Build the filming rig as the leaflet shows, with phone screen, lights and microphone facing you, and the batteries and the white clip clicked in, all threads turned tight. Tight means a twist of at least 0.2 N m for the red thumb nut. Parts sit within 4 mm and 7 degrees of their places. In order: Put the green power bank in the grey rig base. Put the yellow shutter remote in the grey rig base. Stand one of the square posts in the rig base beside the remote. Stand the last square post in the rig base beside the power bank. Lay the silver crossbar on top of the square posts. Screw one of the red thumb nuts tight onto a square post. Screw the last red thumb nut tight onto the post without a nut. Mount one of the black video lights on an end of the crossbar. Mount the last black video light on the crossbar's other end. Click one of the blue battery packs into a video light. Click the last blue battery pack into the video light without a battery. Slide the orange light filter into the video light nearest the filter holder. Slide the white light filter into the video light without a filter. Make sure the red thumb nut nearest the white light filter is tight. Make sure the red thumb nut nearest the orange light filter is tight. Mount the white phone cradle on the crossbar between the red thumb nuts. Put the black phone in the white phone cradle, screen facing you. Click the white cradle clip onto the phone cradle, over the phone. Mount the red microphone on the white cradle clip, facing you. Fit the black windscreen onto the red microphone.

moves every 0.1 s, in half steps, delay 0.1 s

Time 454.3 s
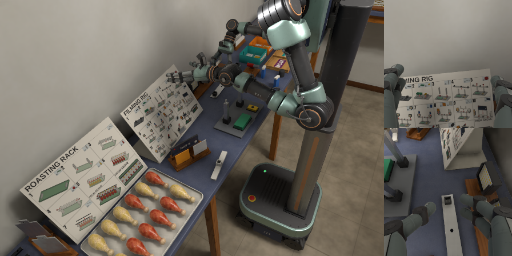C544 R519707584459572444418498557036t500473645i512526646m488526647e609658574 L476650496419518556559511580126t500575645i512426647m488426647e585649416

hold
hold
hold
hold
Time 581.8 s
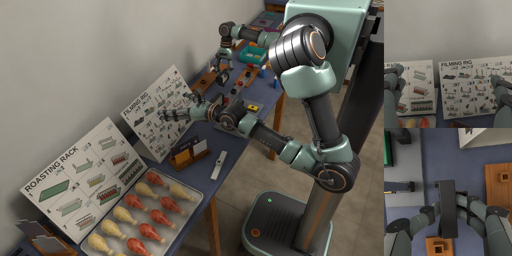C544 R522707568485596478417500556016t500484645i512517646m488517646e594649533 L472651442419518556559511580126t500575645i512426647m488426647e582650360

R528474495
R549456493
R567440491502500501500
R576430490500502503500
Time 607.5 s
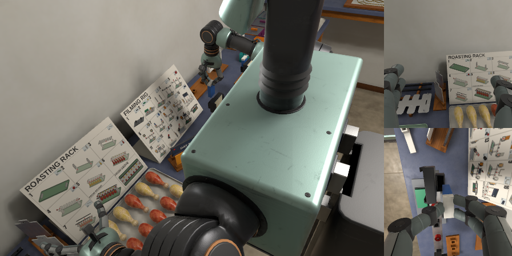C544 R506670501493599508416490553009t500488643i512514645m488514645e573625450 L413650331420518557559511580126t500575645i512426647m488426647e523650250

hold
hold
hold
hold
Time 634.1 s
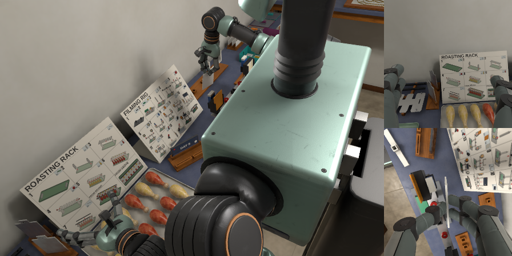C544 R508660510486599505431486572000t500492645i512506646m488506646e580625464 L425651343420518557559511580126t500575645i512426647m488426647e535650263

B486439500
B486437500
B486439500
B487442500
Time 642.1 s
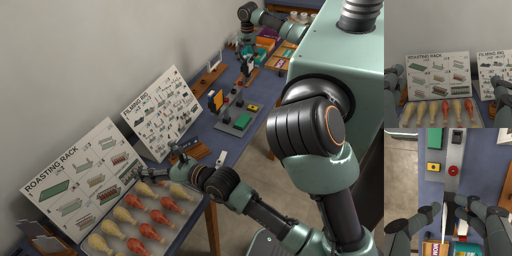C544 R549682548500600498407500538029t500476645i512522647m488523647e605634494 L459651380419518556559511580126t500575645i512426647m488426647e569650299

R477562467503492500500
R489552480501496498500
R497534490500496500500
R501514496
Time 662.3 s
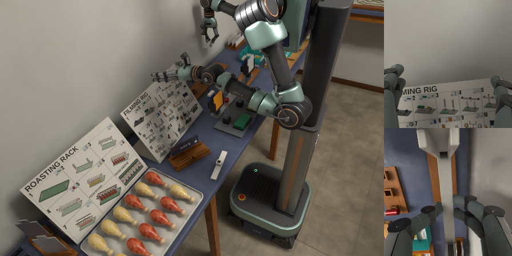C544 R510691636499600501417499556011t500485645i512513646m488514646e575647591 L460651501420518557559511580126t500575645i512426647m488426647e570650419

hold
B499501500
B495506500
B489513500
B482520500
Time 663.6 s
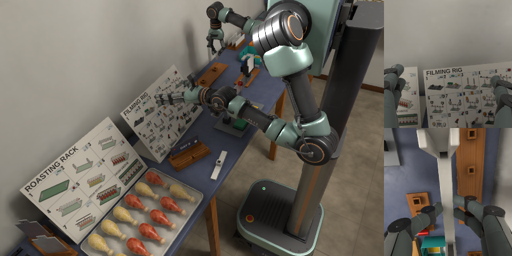C544 R519691592499600501417499556011t500485645i512513646m488514646e585647543 L469651457420518557559511580126t500575645i512426647m488426647e579650371

B454553501
B454552501
B456549500
B458546500
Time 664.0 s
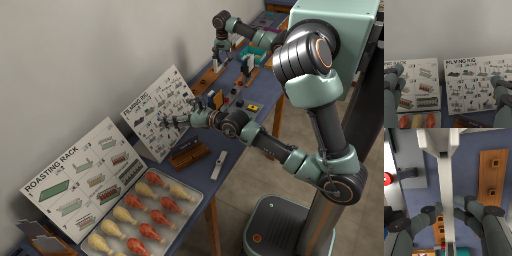C544 R524690561499600501417498556011t500485645i512513646m488514646e590647513 L474651425419518557559511580126t500575645i512426647m488426647e584650341

B461544500
B464540500
B469535500
B474529500
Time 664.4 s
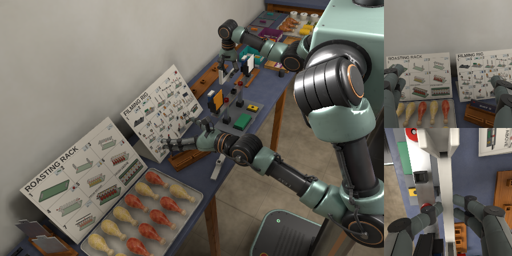C544 R529691537499600501417499556011t500485645i512513646m488514646e594647490 L479651402420518557559511580126t500575645i512426647m488426647e589650318

B480523500
B486517500
B492510500
hold
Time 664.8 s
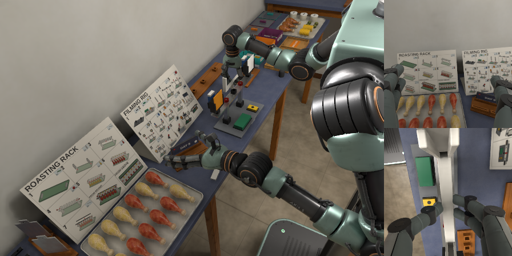C544 R531690525499600501417498556011t500485645i512513646m488514646e596647480 L481650389420518557559511580126t500575645i512426647m488426647e591650308

hold
hold
hold
hold
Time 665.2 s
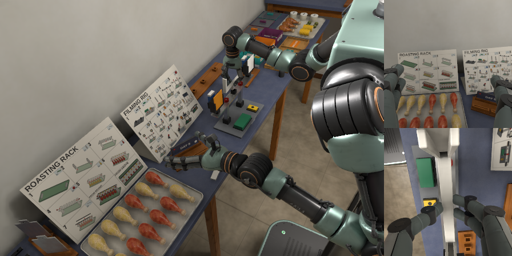C544 R531691525499600501417499556011t500485645i512513646m488514646e596647480 L481651390420518556559511580126t500575645i512426647m488426647e591650308

hold
hold
hold
hold
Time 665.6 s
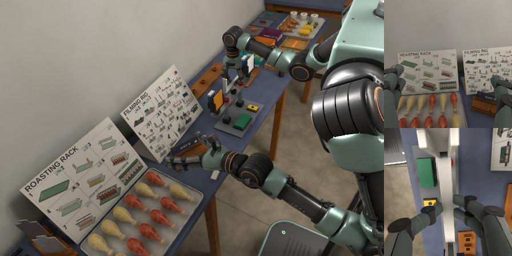C544 R531691525499600501417498556011t500485645i512513646m488514646e596647480 L481651389420518556559511580126t500575645i512426647m488426647e591650308

hold
R508498506501500498500
R514498512502500497500
R512502511501500498500
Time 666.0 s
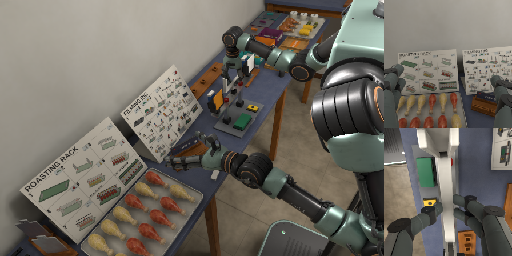C544 R532691526500600501417499556011t500485645i512513646m488514646e597647481 L481651390420518556559511580126t500575645i512426647m488426647e591650308

R507504507499502502500t500521490m500482492
R503504502498502503500
hold
hold
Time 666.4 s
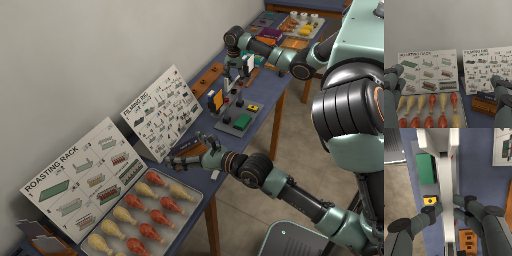C544 R533692527499600501418499557011t500485645i512513646m488514646e598647482 L481651389420518556559511580126t500575645i512426647m488426647e591650308

hold
hold
hold
R502496497
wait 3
R501500498
R500502500
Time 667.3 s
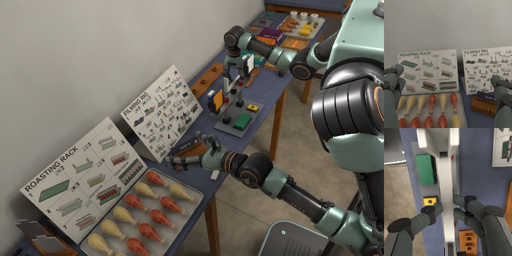C544 R533692527499600501418499557011t500485645i512513646m488514646e598647482 L481651389420518556559511580126t500575645i512426647m488426647e591650308

R502504501
R503506500500500503500
R501508498
R501508498500500500500
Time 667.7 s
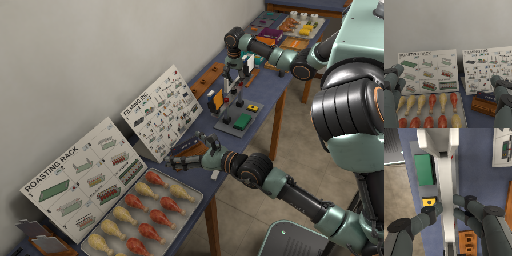C544 R533694527498600501418498557011t500485645i512513646m488514646e598647481 L481651389420518556559511580126t500575645i512426647m488426647e591650308

R501508498
R501508498
R501508498
R501508498
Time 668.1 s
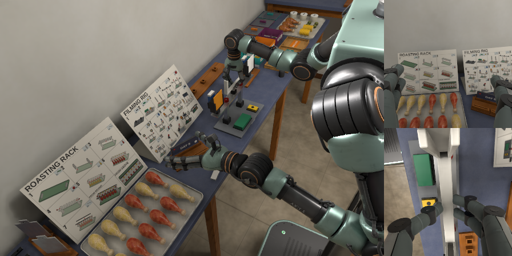C544 R533696528498600501418498557011t500485645i512513646m488514646e598647481 L481651389420518556559511580126t500575645i512426647m488426647e591650308

R504508498
R504508498
R501508498
R501508498
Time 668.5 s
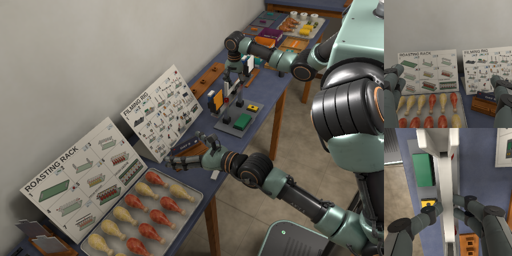C544 R533698527498600501418498557011t500485645i512513646m488514646e598648481 L481651389420518556559511580126t500575645i512426647m488426647e591650308

R501504498
hold
R501500498
hold
hold
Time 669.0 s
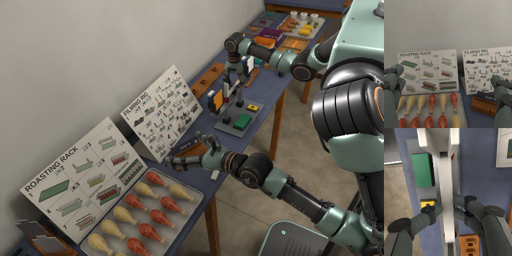C544 R533699527498600501418498557012t500485645i512514647m488514646e598648480 L481651389420518556559511580126t500575645i512426647m488426647e591650308

R501498498t500511496i500491497m500491497
Rt500501500i500499500m500499500
Rt500499500i500501500m500501500
R503498500t500498500i500503500m500503500
Rt500497499i500503499m500504499
R501496498t500495500i500506500m500505500
R501482498t500496500
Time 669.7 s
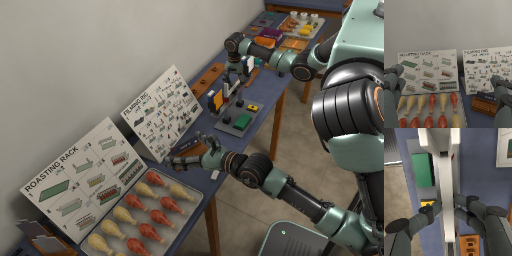C544 R533699527498600501418498557020t500481645i512518646m488518646e598648481 L481651389420518556559511580126t500575645i512426647m488426647e591650308

R497468500i500503500
R477468511498502503500
R455480519497506508500i500499500
R432490523496508509500t500506499i500495499m500496499
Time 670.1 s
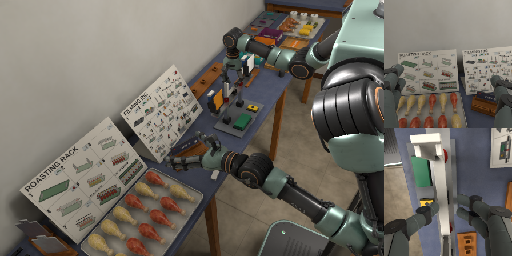C544 R528694530496600499419497558025t500478645i512520647m488520646e594644483 L481650389419518556559511580126t500575645i512426647m488426647e591650308

R426502518495510511500t500502500i500498500m500498500
R434510507496512509500t500507498i500495498m500494498
R452518495497512508500t500499501i500501501m500500501
R474510492498508506500i500501501m500501501
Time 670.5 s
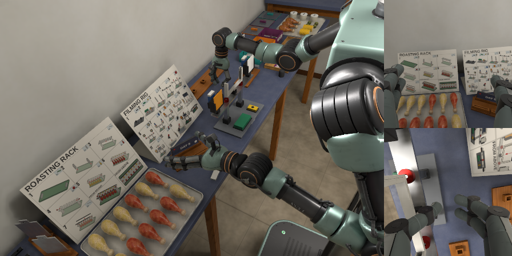C544 R513696532490599496424494565016t500483644i512517646m488516646e583636485 L481651390420518556559511580126t500575645i512426647m488426647e591650308

R495502494i500502501
hold
R503498500
hold
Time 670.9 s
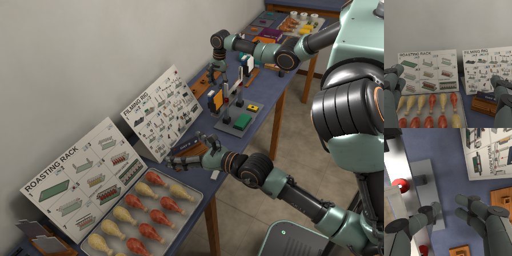C544 R513697531488599496425494566020t500481646i512518647m488518647e582636485 L481650389419518556559511580126t500575645i512426647m488426647e591650308

B501501500
B504508500
B508520500
B514533500
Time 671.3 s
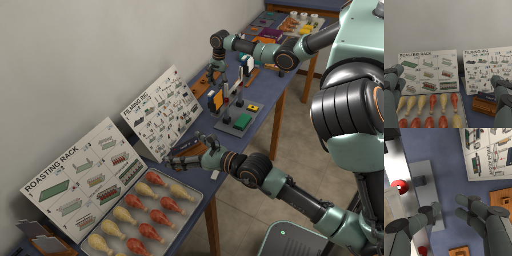C544 R510697530488599496425494566020t500481646i512519647m488518647e579636482 L479650388419518556559512580126t500575645i512426647m488426647e588650306

B519543500
B522551500
B524556500
B525557500
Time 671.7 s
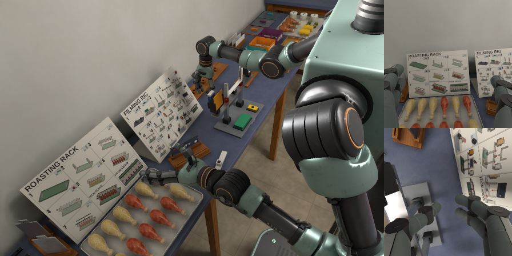C544 R490697515488599496425494566020t500481646i512519647m488518647e560636469 L459651373420518556559511580126t500575645i512426647m488426647e569650292

B524555500
B522551500
B521547500
B517538500
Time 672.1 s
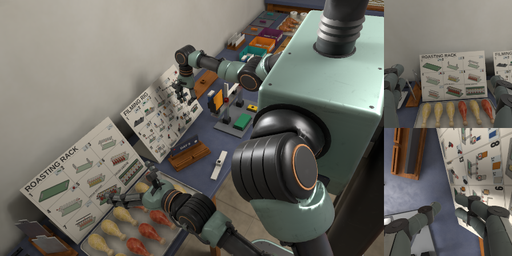C544 R471696501488599496425494566020t500481646i512519647m488518647e541636454 L439651359420518557559511580126t500575645i512426647m488426647e549649278

B511526500
B506514500
hold
hold
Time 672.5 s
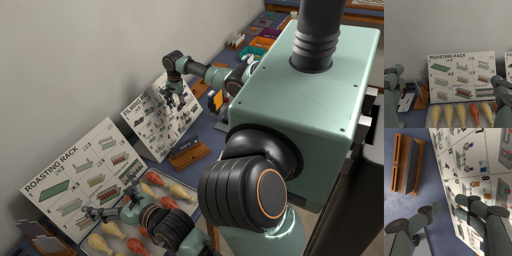C544 R463696496489599496425494566020t500481646i512519647m488518647e534636450 L432651353420518557559511580126t500575645i512426647m488426647e543649273

hold
hold
hold
hold
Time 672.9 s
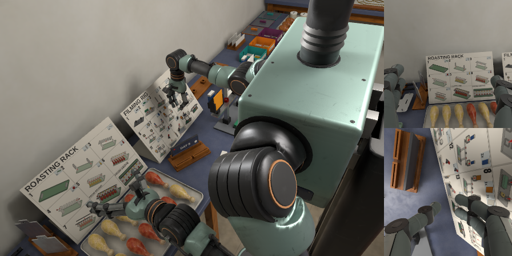C544 R465697497488599496425494566020t500481646i512519647m488518647e534636450 L433650355419518556559511580126t500575645i512426647m488426647e543650273

hold
hold
hold
hold
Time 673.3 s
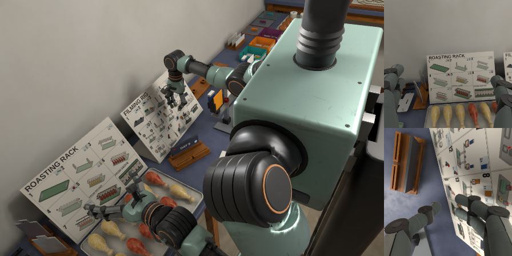C544 R464697496488599496425494566020t500481646i512519647m488518647e534636450 L433651355420518557559511580126t500575645i512426647m488426647e543650273

R503512478
R505528455500504497500
R507542434500514493500
R507546424501522488500
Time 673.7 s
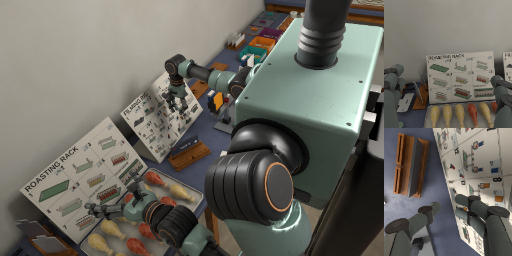C544 R465702489490599496428495569020t500481646i512519647m488518647e536641444 L433651355420518556559511580126t500575645i512426647m488426647e543650273

R507552417501526488500
R505552420503524490500
R505552427503520492500
R504544439503516495500
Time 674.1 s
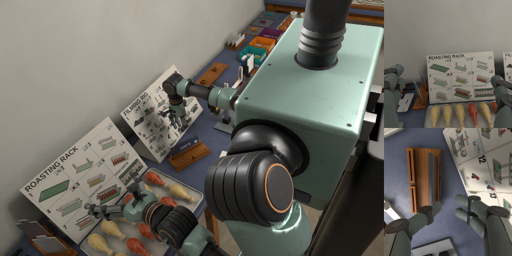C544 R466714472498600499441499580020t500481646i512519647m488518647e536647432 L433651355420518556559511580126t500575645i512426647m488426647e543650273

R504536453502512497500
R501526467500510497500
R503514482
R503504495500502500500
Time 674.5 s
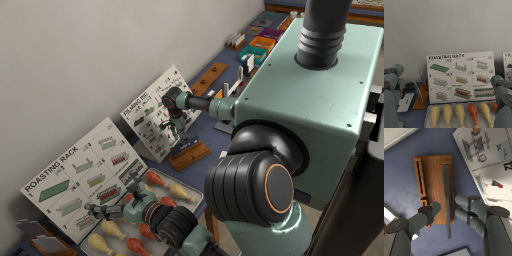C544 R466720465500600500447500585020t500481646i512519647m488518647e535648427 L433651354420518557559511580126t500575645i512426647m488426647e543650273

hold
hold
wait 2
R498510499
R497522498501500498500
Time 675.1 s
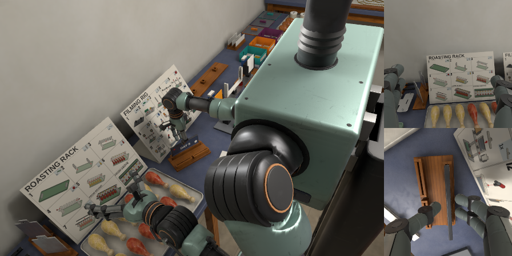C544 R466720465500600500447500585020t500481646i512519647m488518647e535648427 L433651355420518557559511580126t500575645i512426647m488426647e542650273

R497530498
R500530500t500505500i500495500m500495500
R501524498
R503514500t500506500i500495500m500494500
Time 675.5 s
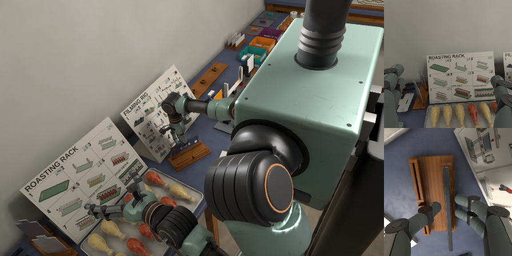C544 R466727465501600500447500585016t500483646i512516647m488516647e533646428 L433651355420518557559511580126t500575645i512426647m488426647e542650273

R503506500t500505500i500494500m500494500
R503502500t500505500i500495500m500494500
Rt500505500i500494500m500494500
Rt500501499i500499499m500498499
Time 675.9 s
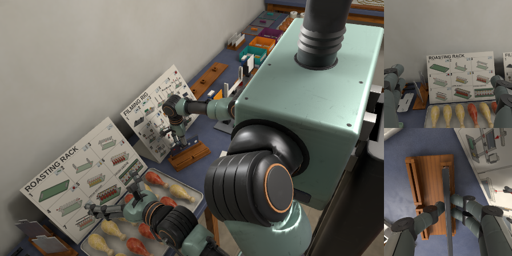C544 R466728465500600500447500585005t500488646i512511647m488510648e532646428 L433651355420518557559511580126t500575645i512426647m488426647e543650273

Rt500512494i500491496m500490495
Rt500523486i500483491m500482490
Rt500531481i500477488m500476487
Rt500529482
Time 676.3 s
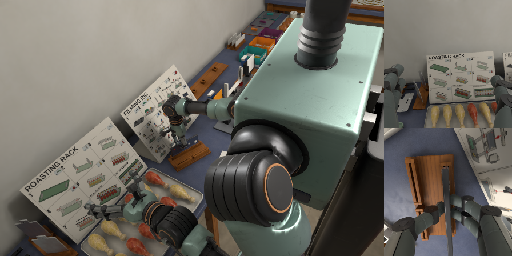C544 R466729465500600500447500585002t500490645i512509646m488509646e532646428 L433651355420518557559511580126t500575645i512426647m488426647e542650273

hold
hold
R501490498502500501500
R503484500503500502500
R503474500
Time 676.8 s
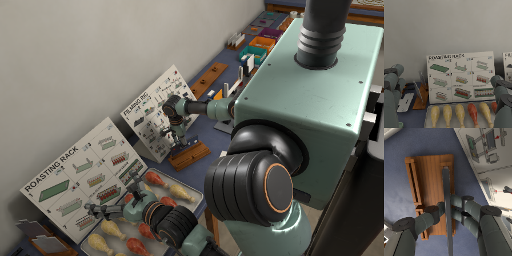C544 R465728465500600501447499585001t500490645i512509646m488509646e534647427 L433651355420518557559511580126t500575645i512426647m488426647e543650273

R501464498
R501460498501500498500
R503464500
R503478500
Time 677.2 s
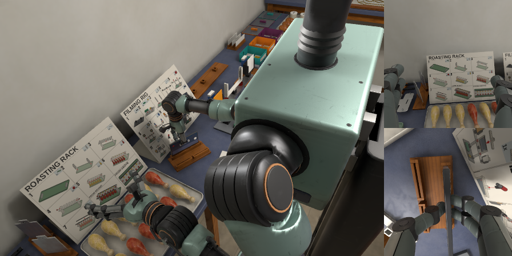C544 R466721464500600502447498585001t500491645i512509646m488509646e535648426 L433651355420518557559511580126t500575645i512426647m488426647e543650273

hold
hold
hold
R500496500
hold
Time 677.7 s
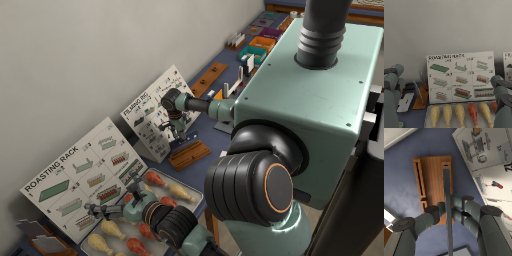C544 R466720464500600502447498585001t500491645i512509646m488509646e535648426 L433651355420518557559511580126t500575645i512426647m488426647e543650273

R507490505500498500500
R517480517500494500500
R529466532500492503500
R539454545500490503500
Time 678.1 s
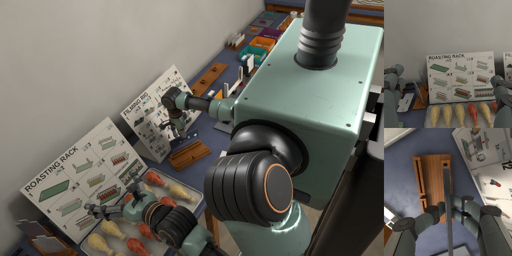C544 R468717467500600502444498583001t500491645i512509646m488509646e538650427 L433651355420518557559511580126t500575645i512426647m488426647e543650273

R543444553502490501500
R544436563502490501500
R543432567500490503500
R541428570500488503500
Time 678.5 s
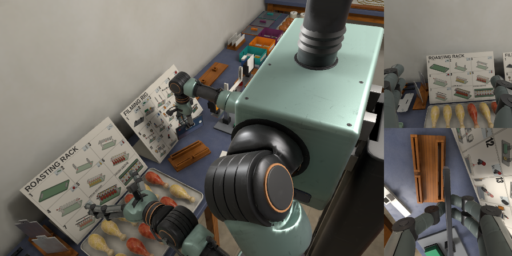C544 R476705479498600503438496579001t500491645i512509646m488509646e546650436 L433651355420518557559511580126t500575645i512426647m488426647e542650273

R538430568500486503500
R535428569502484501500
R540430568502482501500
R548434563502482501500
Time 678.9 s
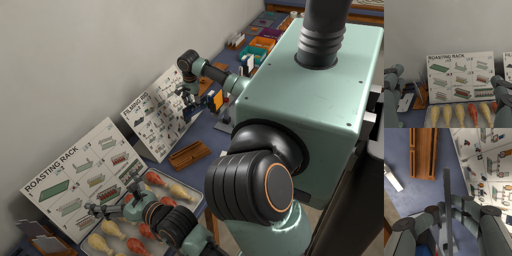C544 R484690495495600503430495571001t500491645i512509646m488509646e552646449 L433651355420518557559511580126t500575645i512426647m488426647e542650273

R560440560501484498500
R570444560501488498500
R577450554501490498500
R583454552500490497500
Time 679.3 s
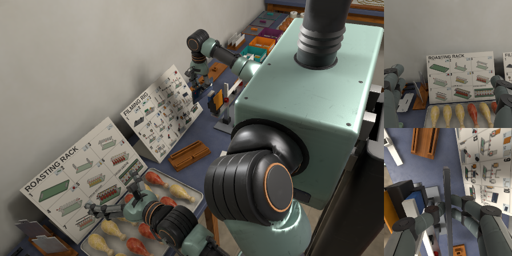C544 R497678508495600503423494563001t500491645i512509646m488509646e563640461 L433651355420518557559511580126t500575645i512426647m488426647e542650273

R586456548500492497500
R583458546501494498500
R579460544501494498500
R573464539501494498500
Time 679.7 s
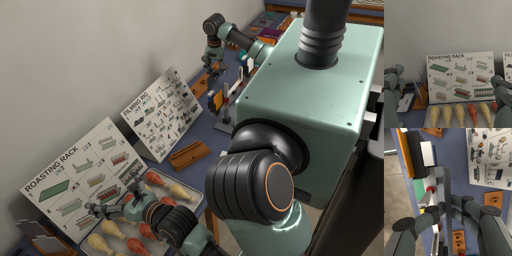C544 R515669519497600503419495559001t500491645i512509646m488509646e579631471 L433651355420518557559511580126t500575645i512426647m488426647e542650273

R560472530501496498500
R547478523501496498500
R531486515t500528483i500477488m500476487
hold
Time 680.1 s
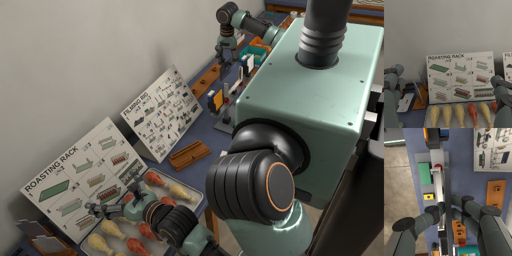C544 R527664526497600504417496556001t500491645i512509646m488509646e589624475 L433650355420518557559511580126t500575645i512426647m488426647e542650273

R504496498
R501496496
hold
hold
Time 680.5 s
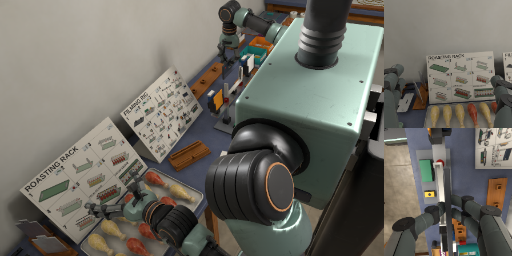C544 R527664526498600504417496556001t500491645i512509646m488509646e589624475 L433651355420518556559511580126t500575645i512426647m488426647e542650273

hold
R501496496
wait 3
R511496488502500501500
R518500481
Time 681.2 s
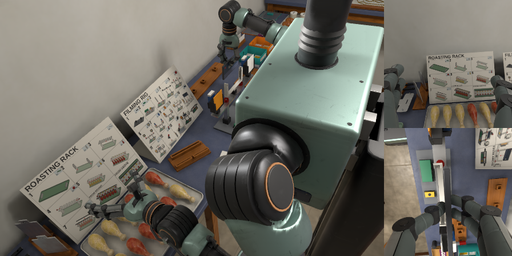C544 R527664526497600504417496556001t500491645i512509646m488509646e591623475 L433651355420518556559511580126t500575645i512426647m488426647e542650273

R518504481502498501500
R512508486
hold
hold
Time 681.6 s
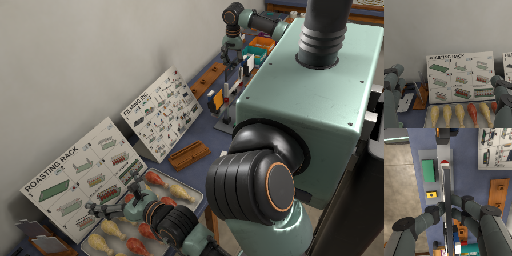C544 R531666523497600504417495555001t500491645i512509646m488509646e596621475 L433650355420518557559511580126t500575645i512426647m488426647e542650273

hold
R501496496
hold
R503500495502500501500
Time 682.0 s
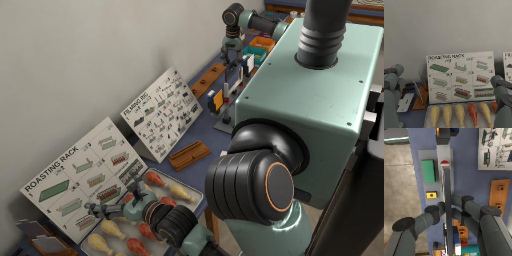C544 R530666523497600504417495555001t500491645i512509646m488509646e596621475 L433651355420518556559511580126t500575645i512426647m488426647e542650273

R502502497
R501504498502502501500
R501504498
R501506496
